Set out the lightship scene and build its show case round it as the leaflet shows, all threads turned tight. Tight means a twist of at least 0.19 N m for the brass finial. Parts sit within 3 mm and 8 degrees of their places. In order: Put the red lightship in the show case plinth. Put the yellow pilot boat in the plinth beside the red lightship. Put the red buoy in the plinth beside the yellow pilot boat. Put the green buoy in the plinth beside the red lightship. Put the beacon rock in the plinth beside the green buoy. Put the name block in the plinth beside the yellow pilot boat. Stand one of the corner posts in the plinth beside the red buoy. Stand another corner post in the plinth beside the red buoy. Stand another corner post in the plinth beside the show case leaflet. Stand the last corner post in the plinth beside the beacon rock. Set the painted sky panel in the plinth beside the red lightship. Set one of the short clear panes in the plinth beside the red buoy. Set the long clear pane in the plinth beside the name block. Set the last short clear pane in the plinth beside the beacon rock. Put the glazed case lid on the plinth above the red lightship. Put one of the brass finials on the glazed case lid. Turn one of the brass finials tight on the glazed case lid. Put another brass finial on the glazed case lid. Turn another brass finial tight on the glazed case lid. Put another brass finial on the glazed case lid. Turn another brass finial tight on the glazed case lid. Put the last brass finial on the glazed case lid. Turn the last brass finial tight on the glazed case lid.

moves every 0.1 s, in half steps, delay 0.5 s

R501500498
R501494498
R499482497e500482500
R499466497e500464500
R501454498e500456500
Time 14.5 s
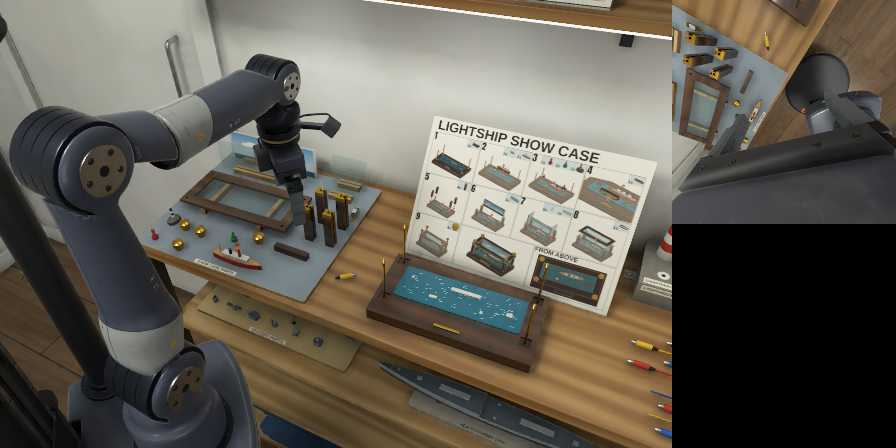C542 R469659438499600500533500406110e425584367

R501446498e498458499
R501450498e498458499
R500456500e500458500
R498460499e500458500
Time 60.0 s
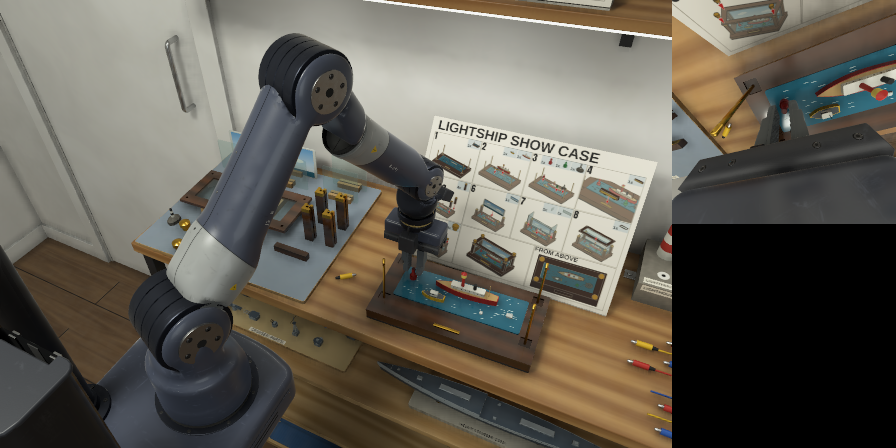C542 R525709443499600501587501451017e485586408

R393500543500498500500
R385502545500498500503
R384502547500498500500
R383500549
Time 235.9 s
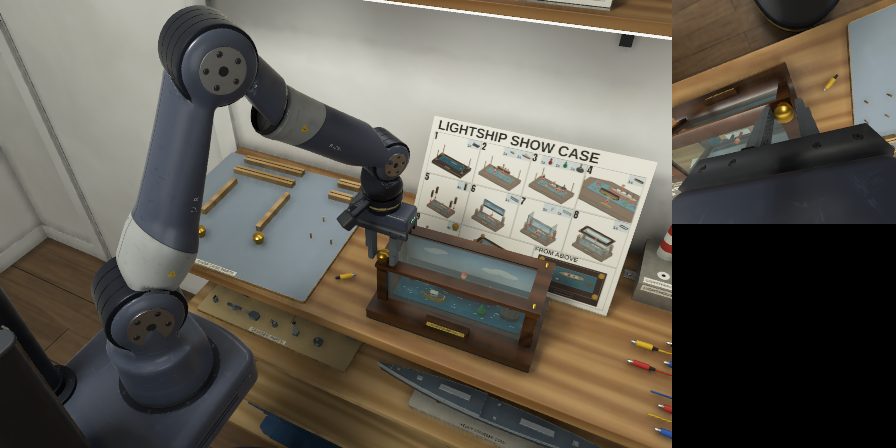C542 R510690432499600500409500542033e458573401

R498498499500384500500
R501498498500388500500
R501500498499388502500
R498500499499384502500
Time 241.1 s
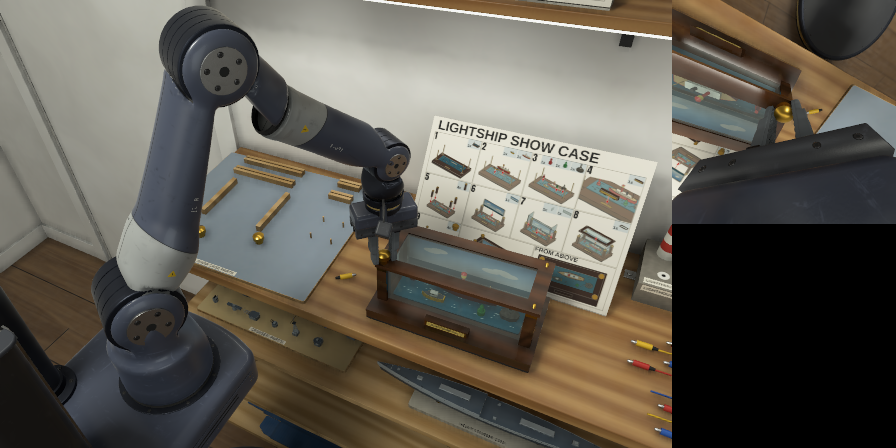C542 R510691432499600500401499487024e458573401

hold
hold
R498500499500500500510
R498500499500500500509
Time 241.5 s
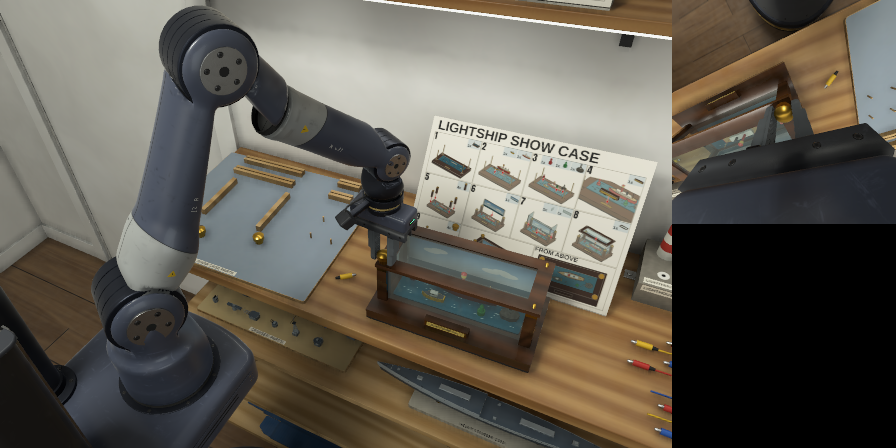C542 R510691432499600500417499556024e458573401

hold
hold
R500498500500494500500
R500498500500474500500
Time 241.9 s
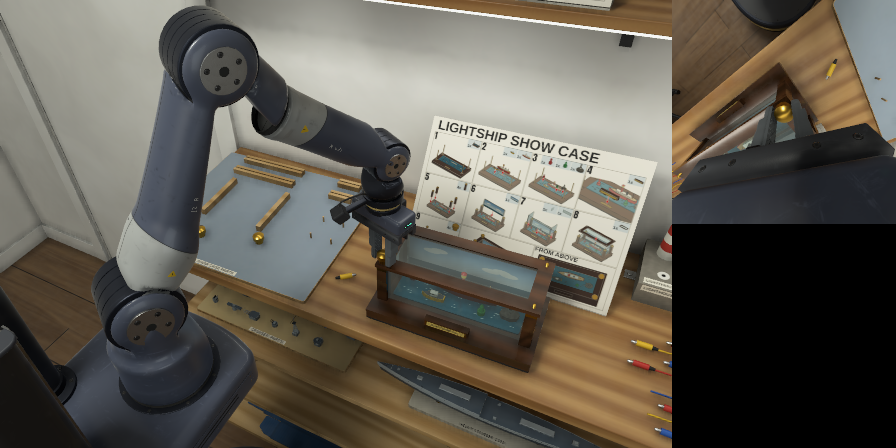C542 R510691432499600500430499572024e458573401

R501500498500450500500
R501500498500420500500
R500498500500396500500
R498498499500386500500
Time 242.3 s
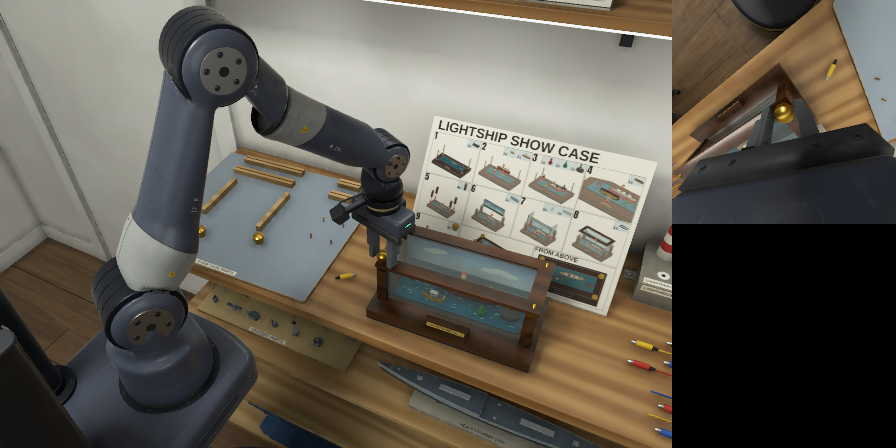C542 R509691432499600500431499572033e458573401

R498500499500386500500
R500500500500386500500
R500500500500384500500
R499498497500384500500
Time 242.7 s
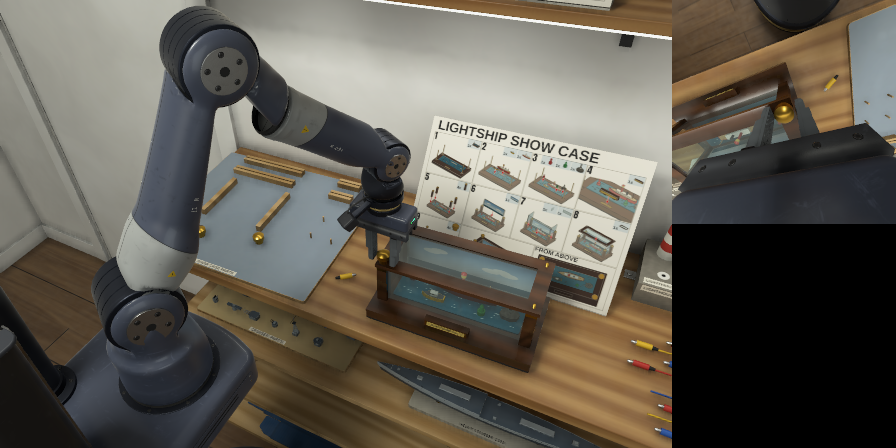C542 R510691431499600500409499542033e458573401

R499498497500386500500
R500500500500386500500
R500500500500384500500
R498500499499384502500
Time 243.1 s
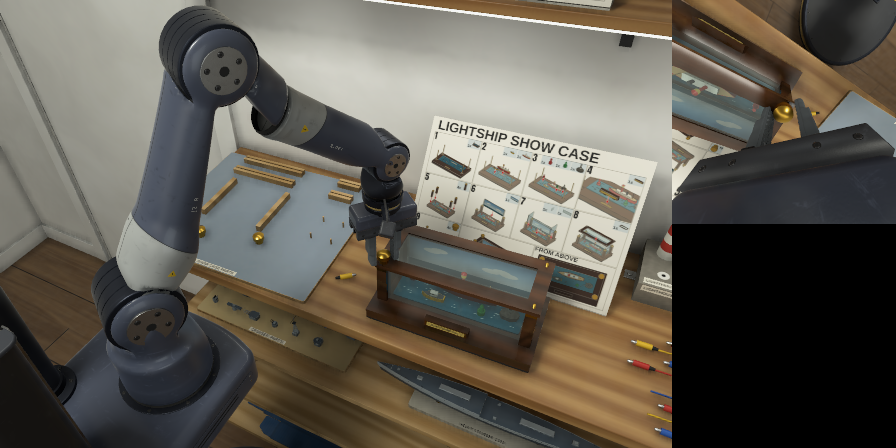C542 R510691432500600500409499458033e458573401

R498498499499386502500
R500498500500386500500
R500498500500386500500
R499500497500384500500
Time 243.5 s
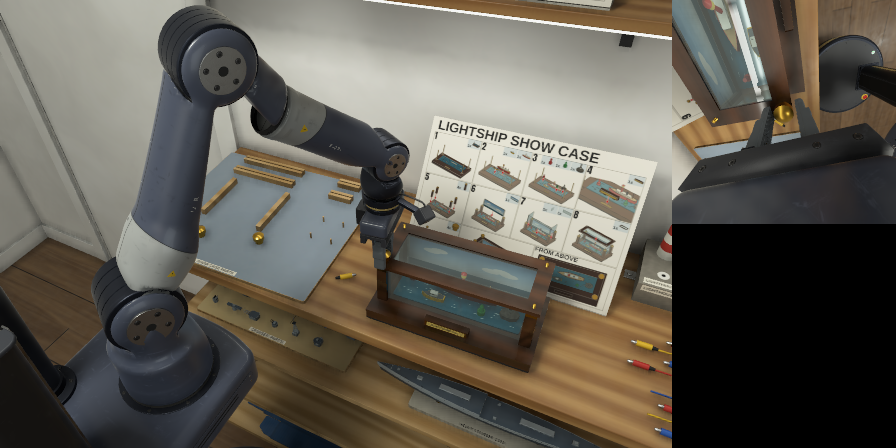C542 R510691432500600500474500404033e458573401

R499500497500384500500
R498500499500384500500
R500500500500386500500
R500500500500388500500
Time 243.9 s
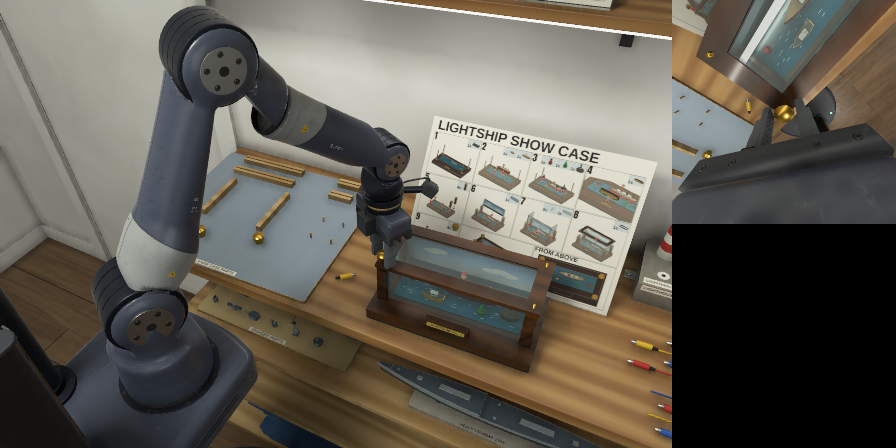C542 R510691432500600500557500418033e458573401

R498498499500386500500
R498498499500386500500
R500500500500386500500
R501500498500384500500
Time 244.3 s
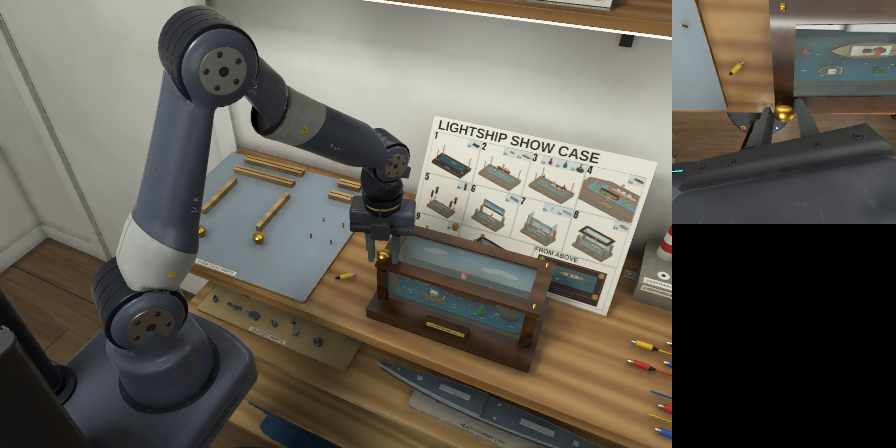C542 R510691432500600500600500492033e458573401

R499498497500388500500
R498498499500412500500
R500500500500440500467
R500500500500468500500
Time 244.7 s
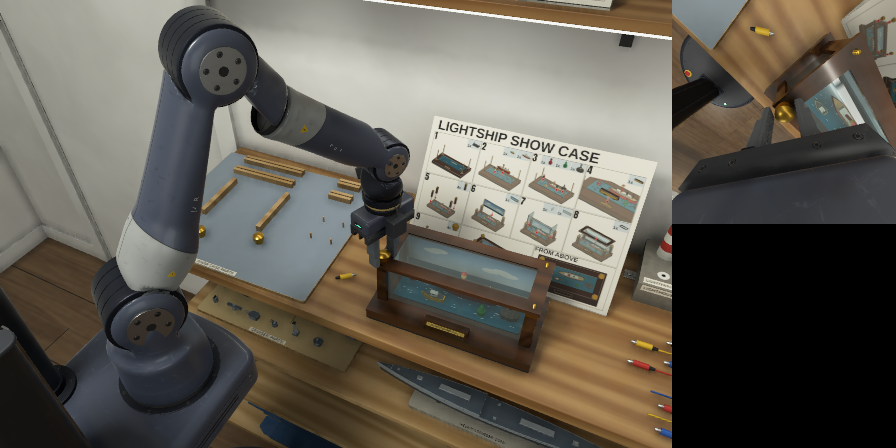C542 R509691432499600500571500570033e458573401

hold
hold
R498498499500506500500
R498498499501526498500
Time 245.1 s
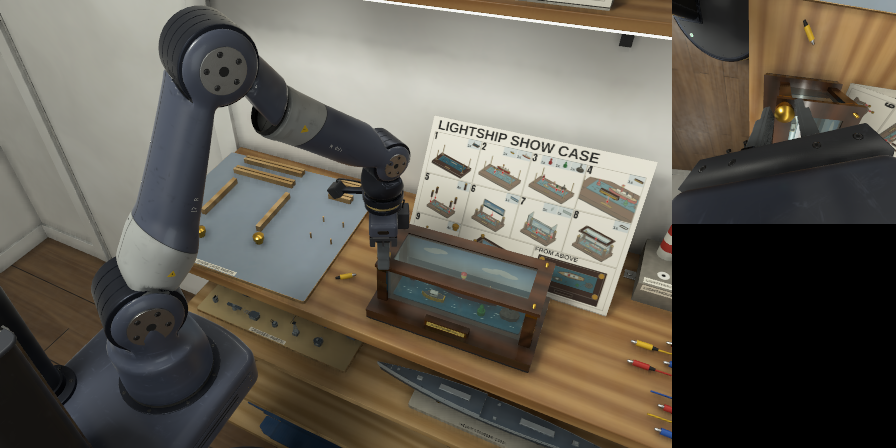C542 R509691431499600500500500600033e458573401

R498498499501552498500
R498498499500580500500
R498498499500602500500
R498498499500612500500
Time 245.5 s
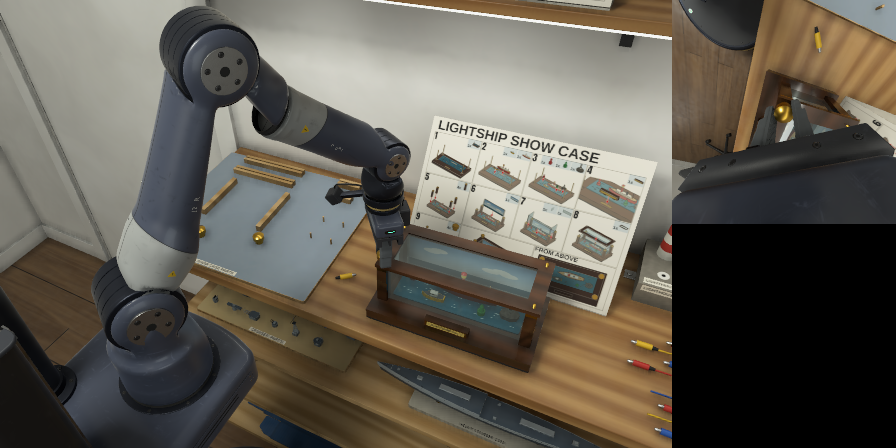C542 R510691432499600500485500599024e458573401

R498498499500614500500
R498498499500616500500
R498498499500616500500
R498500499501616498500
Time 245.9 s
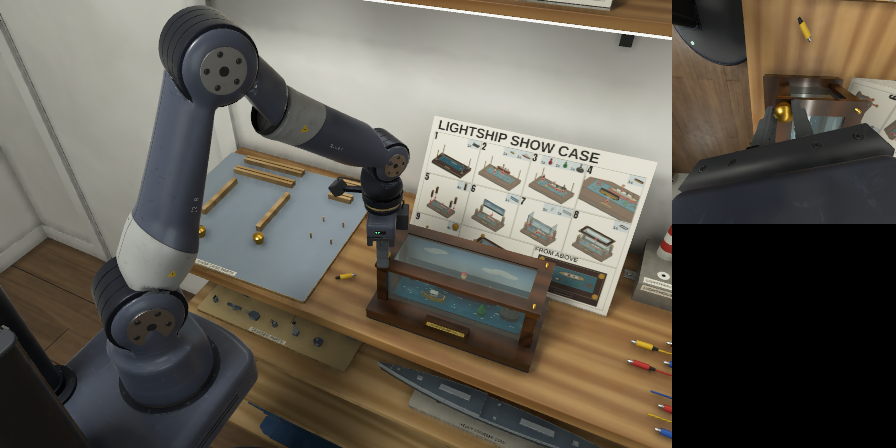C542 R510691432500600500523500597024e458573401

R498500499501614498500
R498500499500614500500
R498500499500614500500
R498500499500614500500
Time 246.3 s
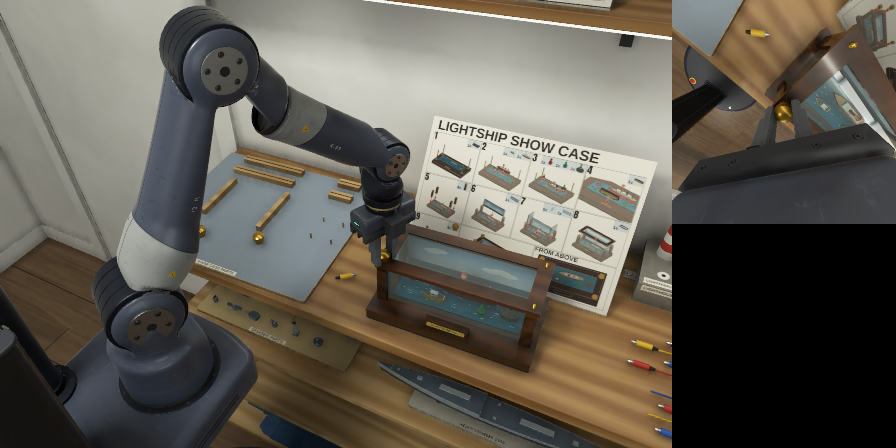C542 R510691432499600500589501546024e458573401

R498500499500616500500
R498500499500616500500
R498500499500616500500
R498500499500614500500
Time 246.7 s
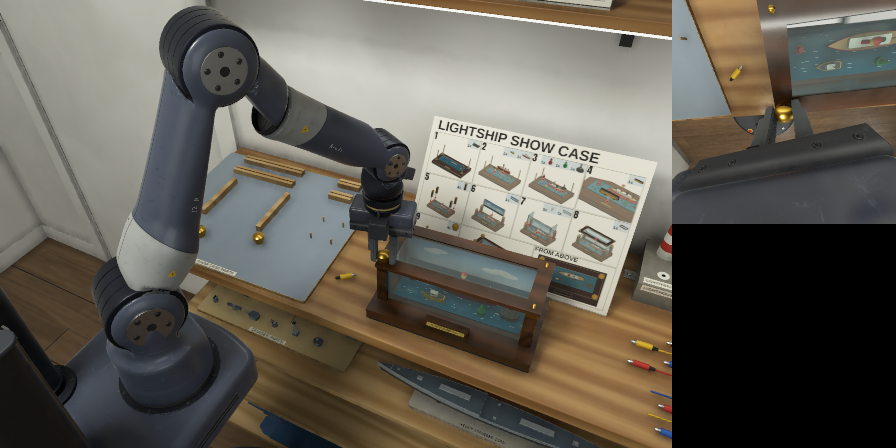C542 R510691432500600500592500461024e458573401

R498500499500614500500
R498500499500614500500
R498500499500614500500
R498500499500616500500
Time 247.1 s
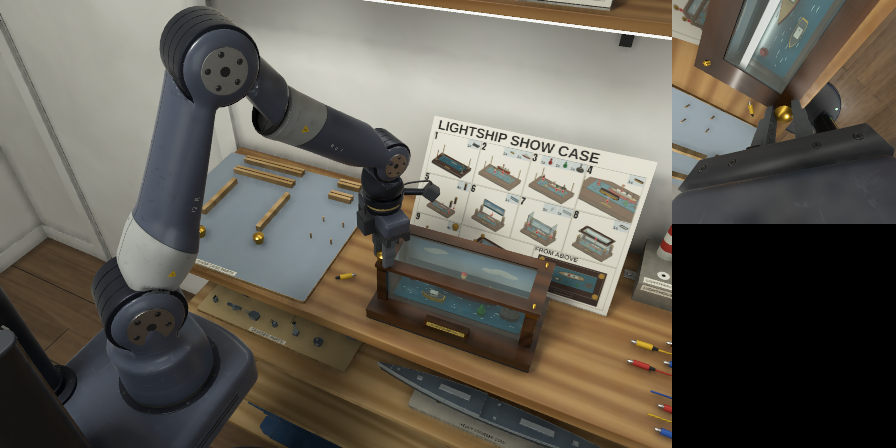C542 R510691432499600500530500405024e458573401

R498500499500614500500
R498500499500614500500
R498500499500614500500
R498500499500614500500
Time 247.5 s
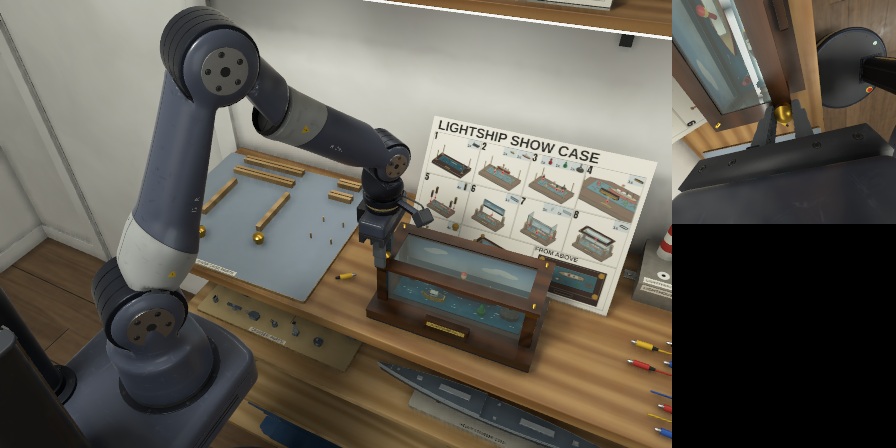C542 R510691432499600500456500410024e458573401

R498500499500610500500
R498500499500588500500
R498500499500562500500
R498500499500532500500
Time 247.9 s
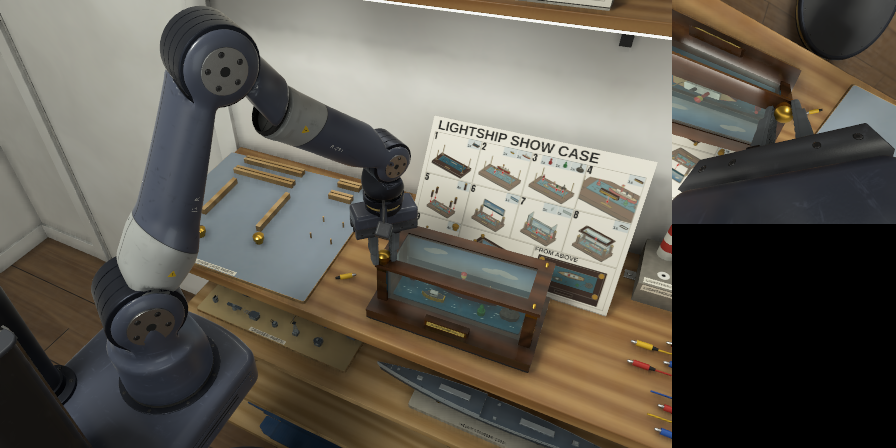C542 R510691432499600500401499487024e458573401

hold
hold
R498500499500500500510
R498500499500500500509
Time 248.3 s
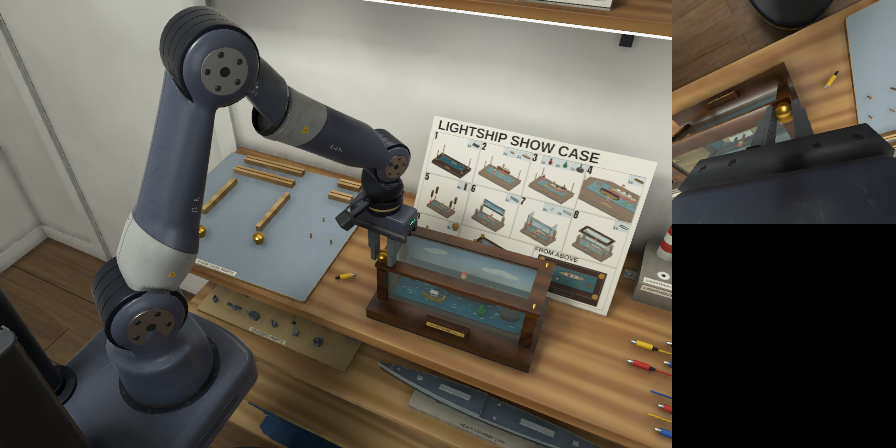C542 R510691432499600501421499561024e458573401

hold
hold
R500498500500496500500
R500498500500474500500
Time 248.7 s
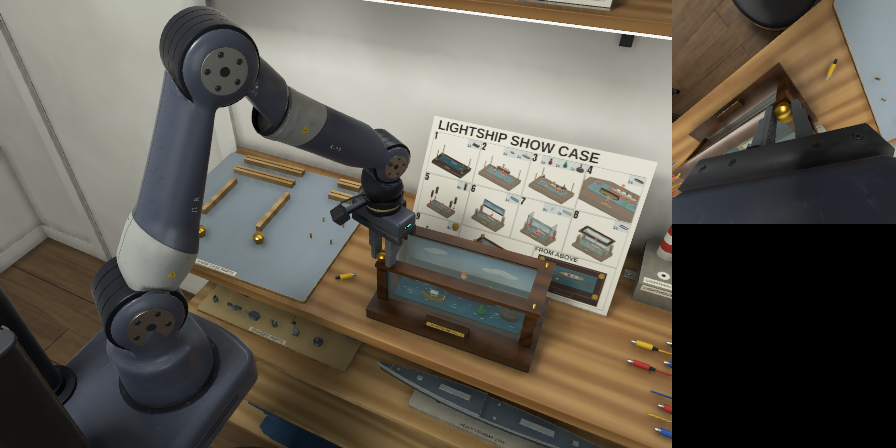C542 R510691432499600501430499572024e458573401

R501500498500448500500
R501500498500420500500
R500498500500396500500
R498498499500386500500
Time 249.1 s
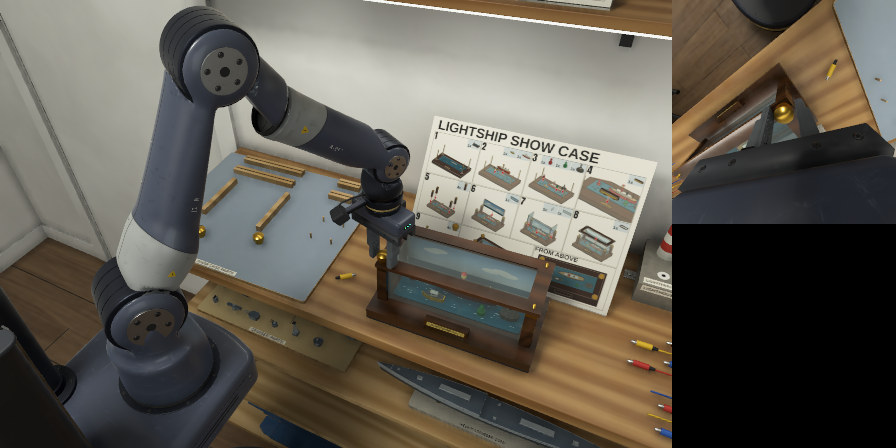C542 R509691432499600500430499571033e458573401

R498498499500384500500
R500500500500382500500
R500500500500384500500
R498500499500384500500
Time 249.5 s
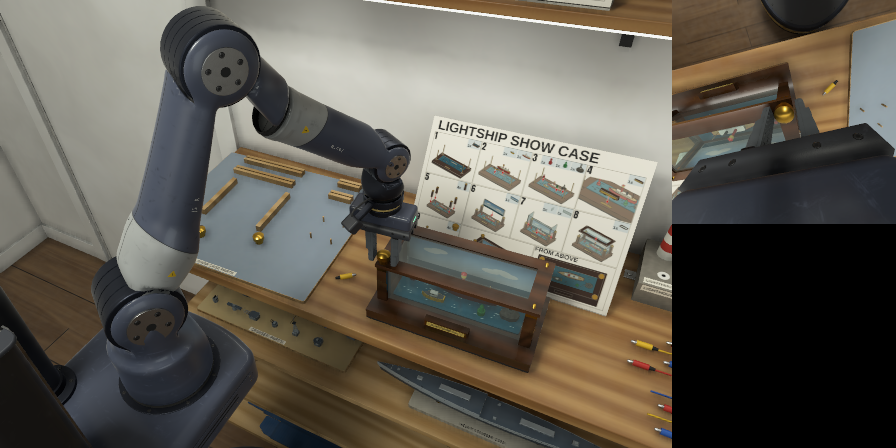C542 R510691432499600500405499532033e458573401

R499498497500384500500
R501498498500384500500
R500500500500386500500
R498500499500384500500
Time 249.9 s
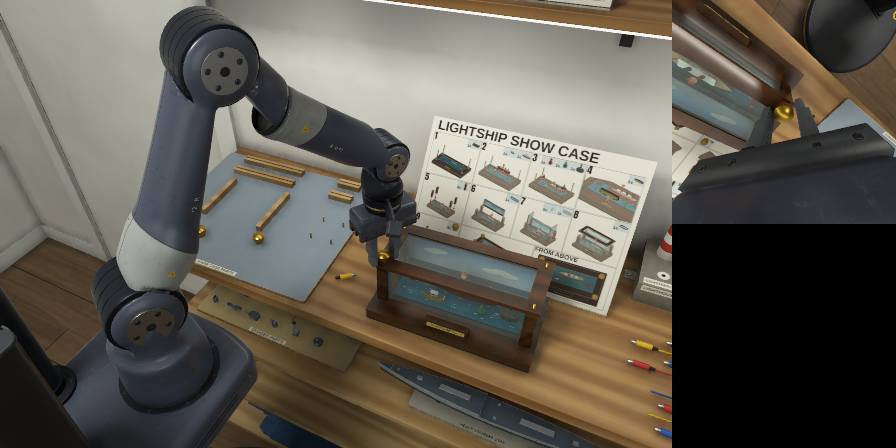C542 R510691432499600500416499446033e458573401

R498500499499384502500
R498498499499384502500
R500500500500382500500
R500500500500386500500
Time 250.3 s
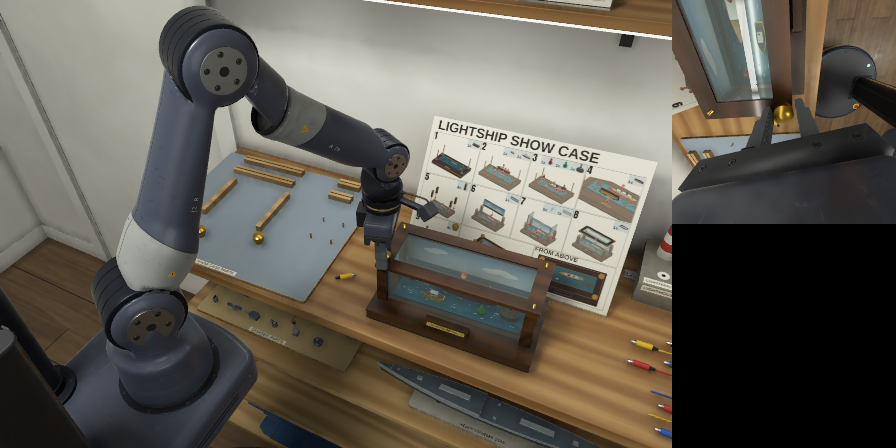C542 R510691432500600500487500401033e458573401

R499500497500384500500
R499498497500384500500
R500498500500390500500
R500500500500410500500
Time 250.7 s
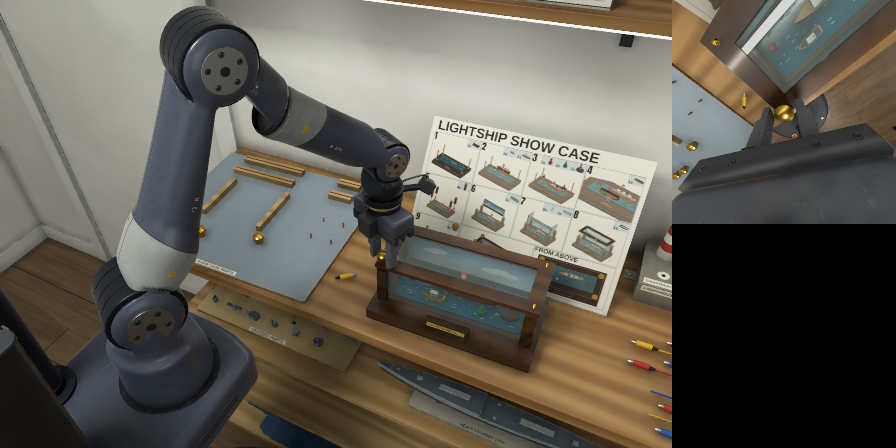C542 R509691432499600500569500427033e458573401

R498500499500438500467
R498498499500468500500
R500498500500490500500
hold
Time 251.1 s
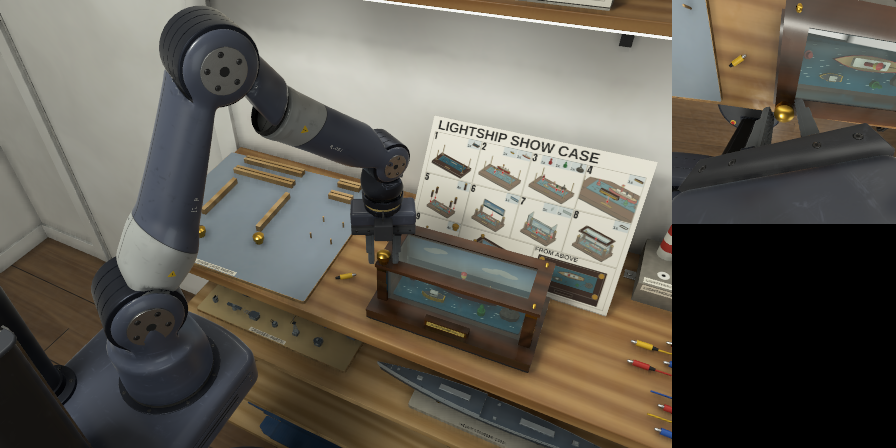C542 R510691431500600500600500506033e458573401

R498498499500504500500
R498498499500522500500
R498498499500546500500
R498498499500574500500
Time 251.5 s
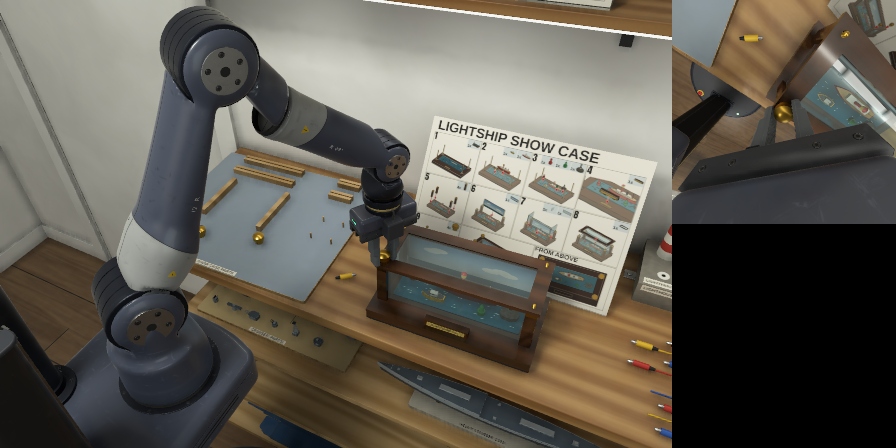C542 R510691432500600500590500544025e458573401

R498498499500598500500
R498498499500606500500
R498498499500608500500
R498498499500608500500
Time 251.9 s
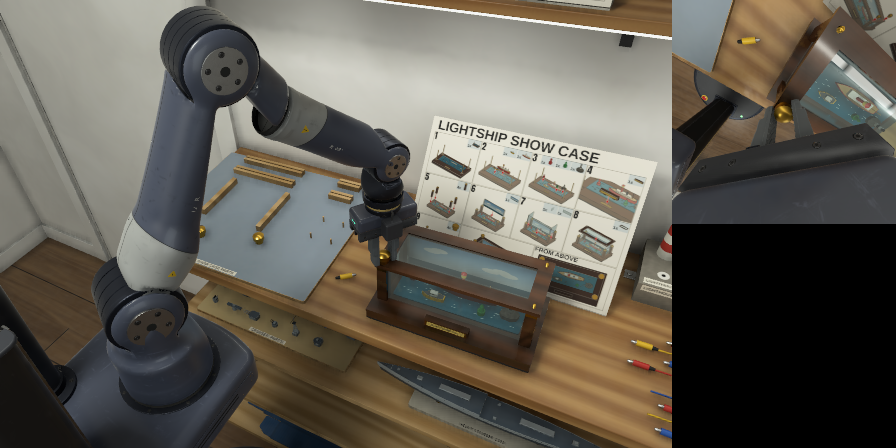C542 R510691432500600500594500534024e458573401

R498498499500610500500
R498498499500608500500
R498498499500610500500
R498498499500608500500
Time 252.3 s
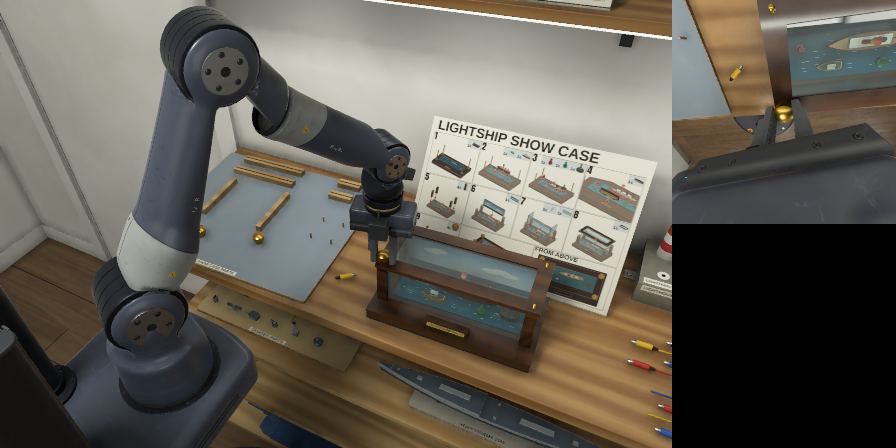C542 R510691432499600500593501462024e458573401

R498498499500608500500
R498498499500610500500
R498498499500602500500
R498498499500582500500
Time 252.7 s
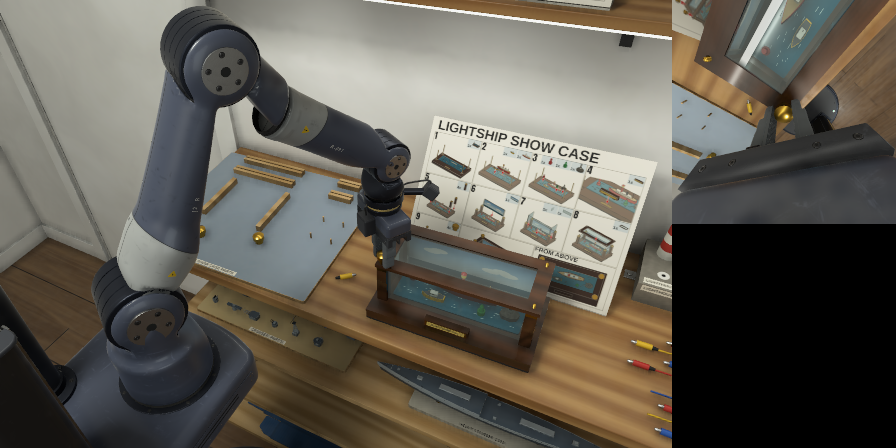C542 R510691432499600500535500406024e458573401

R498498499500558500500
R498498499500530500500
hold
hold
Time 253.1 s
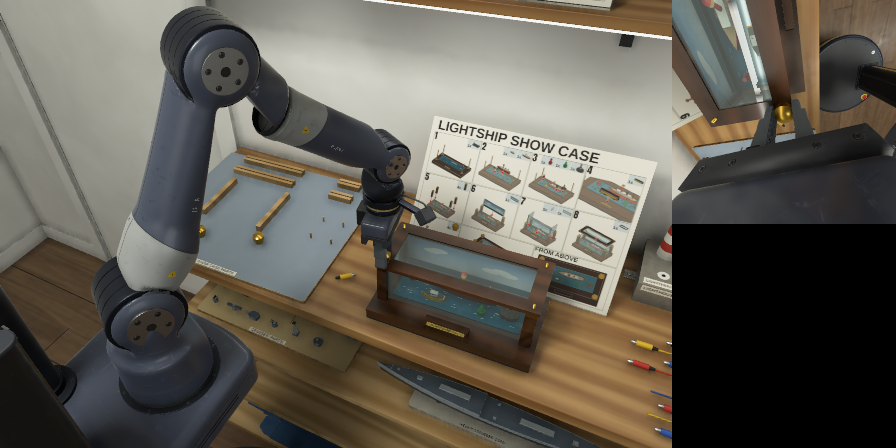C542 R510691432499600500464500407024e458573401

R498498499500524500500
R498498499500542500500
R498498499500530500500
R498498499500512500500
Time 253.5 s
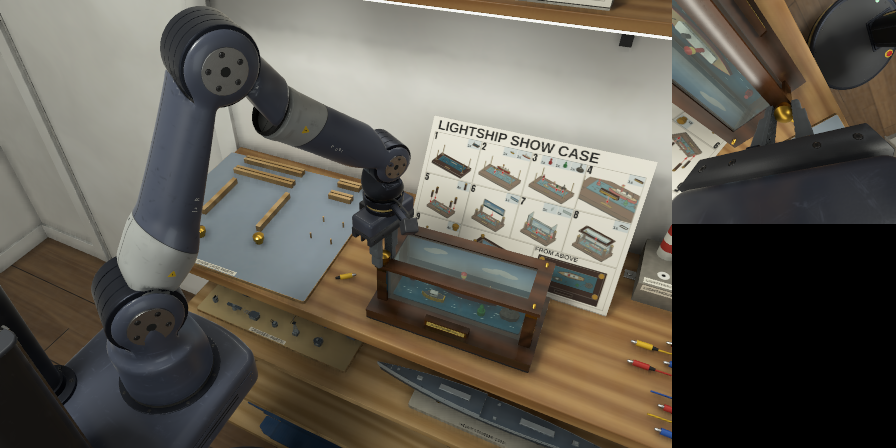C542 R510691432499600500427500432024e458573401

hold
hold
R498498499500500500510
hold
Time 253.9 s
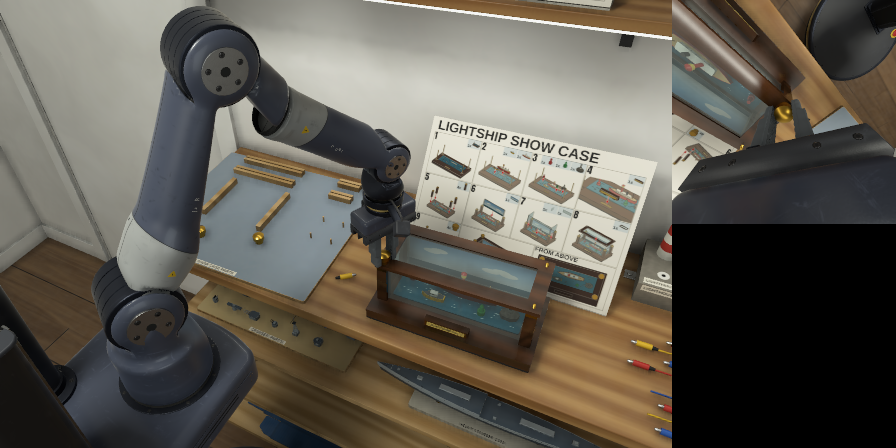C542 R510691432499600500417500444024e458573401

hold
hold
R501496498
R501482498
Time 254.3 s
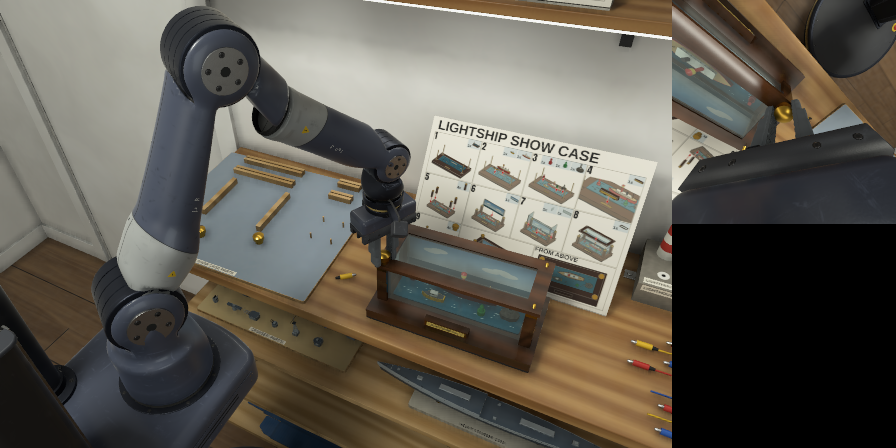C542 R510691432499600500415500448024e458573401

R497464501
R485450506500496500500
R473448515500492500500
R449472529500484500500
